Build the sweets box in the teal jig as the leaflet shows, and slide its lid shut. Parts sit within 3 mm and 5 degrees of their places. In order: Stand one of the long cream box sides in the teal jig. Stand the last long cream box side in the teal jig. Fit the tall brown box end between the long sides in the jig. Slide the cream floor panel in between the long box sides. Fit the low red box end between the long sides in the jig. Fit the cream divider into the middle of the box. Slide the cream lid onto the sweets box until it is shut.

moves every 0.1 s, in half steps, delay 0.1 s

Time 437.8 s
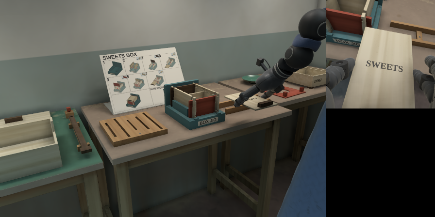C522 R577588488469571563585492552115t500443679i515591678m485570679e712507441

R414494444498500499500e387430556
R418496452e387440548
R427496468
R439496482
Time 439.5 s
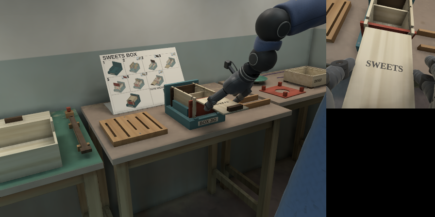C522 R549588481469572562585492552115t500443679i515591678m485570679e672488458

R495498506
hold
hold
hold
R494496508e504502498
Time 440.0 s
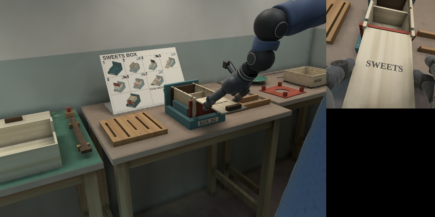C522 R548588482469572562585492552115t500443679i515591678m485570679e672488459

R487496520
R484496528
R483498530
R482496531
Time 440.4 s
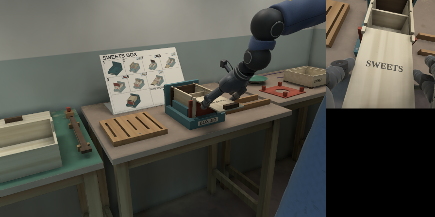C522 R546588486469572562585492552115t500443679i515591678m485570679e671489459

R482496531
R483496530
R484498528500500500500
R486496522e498506503
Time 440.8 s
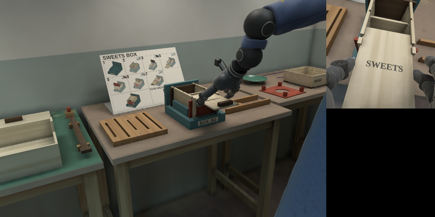C522 R543588493469572562585492552115t500443679i515591678m485570679e670491460

R490496517e499504502
hold
hold
R500496497
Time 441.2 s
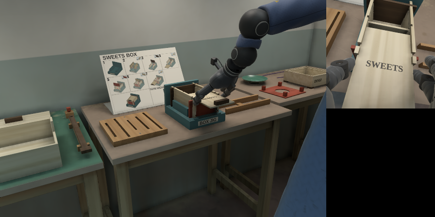C522 R541588498469572562585492552115t500443679i515591678m485570679e669491461

hold
Rt500511500m500486501
Rt500504500m500495501
Rt500499500m500501500
Rt500498500m500502500
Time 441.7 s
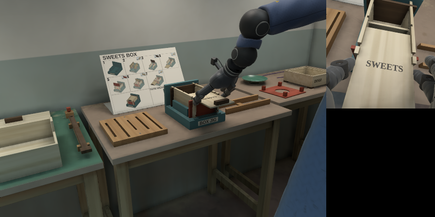C522 R541588498469572562585492552116t500443679i515591678m485571679e669491461

Rt500496500m500503500
Rt500496501m500504500
Rt500476500m500512500
Rt500473499m500516500
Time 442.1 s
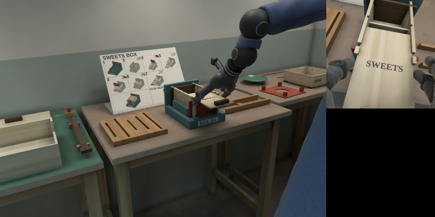C522 R541588498469572562585492552122t500438679i515591678m485575679e669491461

Rt500476498
hold
Rt500494498
hold
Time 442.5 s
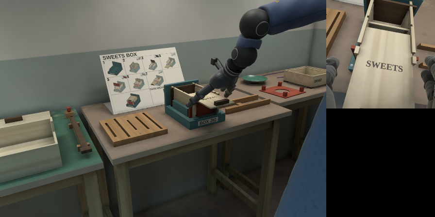C522 R541588498469572562585492552153t500411678i515591678m485590678e669491461

R498494496
R502482491
R503468485499502502500
R507456480497508508500
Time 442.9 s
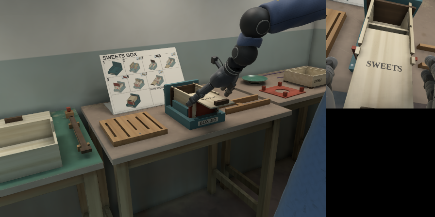C522 R541586497469572562585492552153t500409677i515591678m485590679e669490461

R508452479494518515500
R509456482486534529500e518486486
R509466484479550542500e516490489
R511470486475562554500e517498490
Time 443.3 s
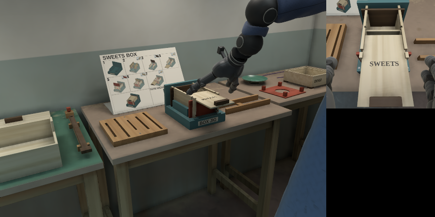C522 R543577493469572562593510535153t500409677i515591678m485590679e672486458

R509472484473566557500e518502493
R509472484472568559500e518502493
R509472484473566557500e518502493
R508474486474566558500e519504494
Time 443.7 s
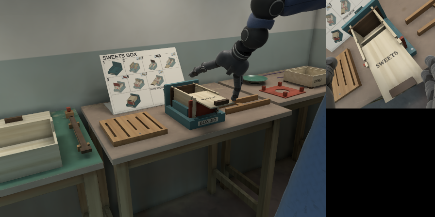C522 R546572491469572563585550485153t500409677i515591678m485590679e675485456

R508476486476564557500e519502494
R507484488476556552500e515506493
R506496489479548542500
R501514496487532528500
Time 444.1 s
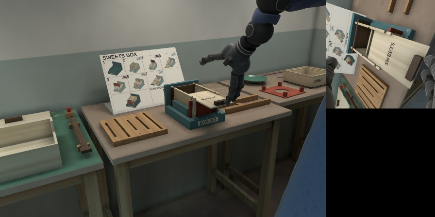C522 R547568489468571563545570444153t500409677i515591678m485590679e677484455

R495524504495516514500
R492520514
R489508522
R485500527500500500500
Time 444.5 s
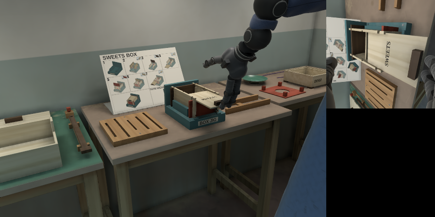C522 R547573491469570564532571437153t500409677i515591678m485590679e676487456

R481496529
R482496531m500500499
R482496531e499508504
R482496534
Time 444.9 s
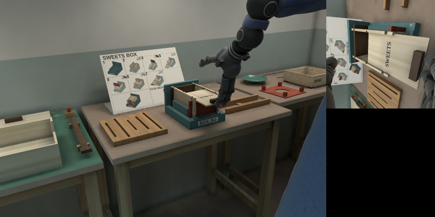C522 R543573498469571563532571437153t500408677i515591678m485590678e674489458

R480496537
R479496539
R479496539
R482496534
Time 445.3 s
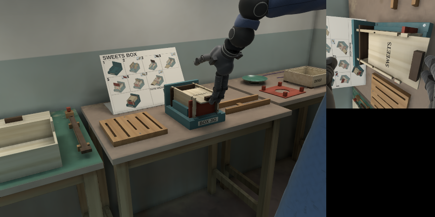C522 R539573506469571563532571437153t500408677i515591678m485590678e671489459

R484498528e496508505
R487496520
R489496514
R493496510500500500500
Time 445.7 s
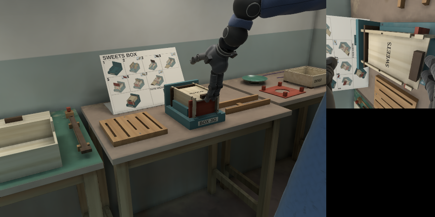C522 R536573512469571563532571437153t500408677i515591678m485590678e669490460

R495496506
R496496502
hold
hold
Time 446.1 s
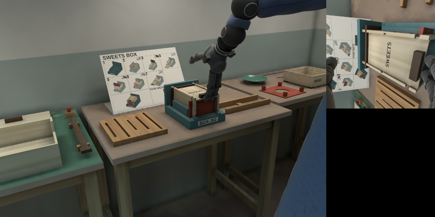C522 R535573514469571563532570437153t500408677i515591678m485590678e668490461

hold
R503490490
R507482480
R513472470
R516464462
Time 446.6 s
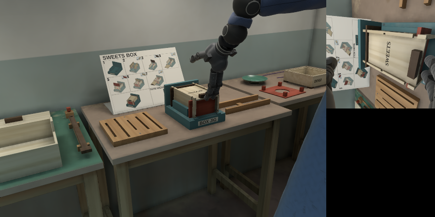C522 R536571511469571563532571437153t500408677i515591678m485590678e669490460

R516456457e525480483
R519450454e525474479
R519446454e525474479
R520446455e523478479
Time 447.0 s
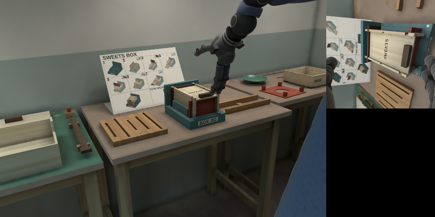C522 R540562503468570564532571437153t500408677i515591678m485590678e673485457

R516450462e521478481
R511462468e515472479
R504476481e509478484
Re508494493
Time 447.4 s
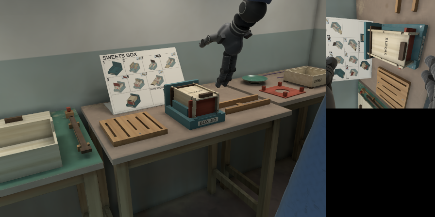C522 R544553496469571564532571437153t500408677i515591678m485590678e676478452

hold
hold
hold
hold
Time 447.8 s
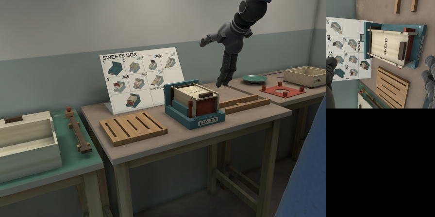C522 R544553496469571563532571437153t500408677i515591678m485590678e676477451

hold
hold
hold
hold
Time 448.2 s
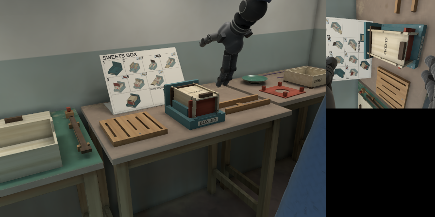C522 R544553496469571563532571437153t500408677i515591678m485590678e676477451

hold
hold
hold
hold
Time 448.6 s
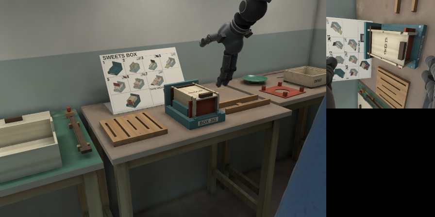C522 R544553496469571563532571437153t500408677i515591678m485590678e676477451

done
